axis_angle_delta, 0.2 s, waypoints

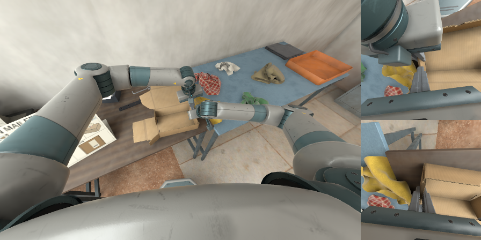R 560 -138 46, 51 8 -86, -17 99 0, 9. L 589 -128 93, 12 -20 -97, -14 97 -22, 0. Base. Head -6 57. Camera 118 -5 680, 55 -5 -84, -10 -100 0

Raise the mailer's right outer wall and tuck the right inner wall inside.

right position: -0.1 0.0 -0.9; rotation: -0.28 0.96 -0.02 1.4; gripper: 0.6
left position: 0.1 0.0 -2.9; rotation: 0.99 -0.02 0.16 0.8; gripper: 0.0
base: 0.0 0.0 0.0
